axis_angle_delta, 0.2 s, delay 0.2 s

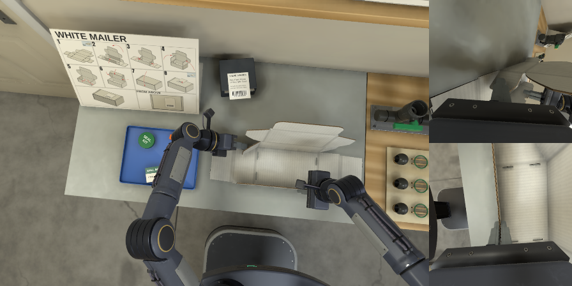R 458 -67 56, 0 24 -97, 100 -1 0, 3. L 582 133 45, 2 -80 -59, -4 -59 80, 0. Base. Camera 427 214 1078, 15 1 -99, 9 -100 0

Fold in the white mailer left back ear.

right position: 0.0 -0.1 -0.3; rotation: -0.23 0.39 -0.89 0.2; gripper: 0.0
left position: -2.8 -4.6 -1.2; rotation: 0.81 -0.58 0.13 22.9
base: 0.0 0.0 0.0
